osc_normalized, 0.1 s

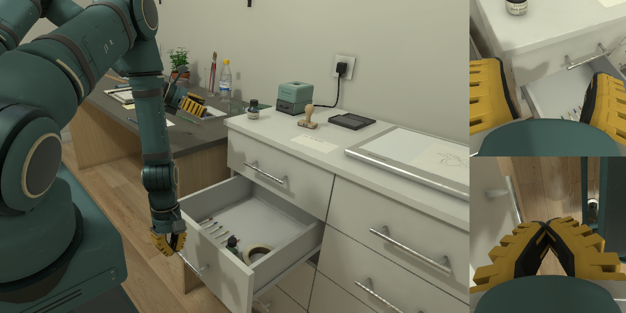R 344 -28 145, 0 -14 -99, -100 0 0, 0. L 617 213 399, 77 -49 -42, -54 -84 0, 71. Camera 58 -566 692, 61 67 -44, 75 -66 3

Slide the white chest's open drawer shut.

[-0.009, 0.002, -0.131, 0.000, 0.000, 0.000, 1.00, 0.000, 0.000, 0.000, 0.000, 0.000, 0.000, -0.60]
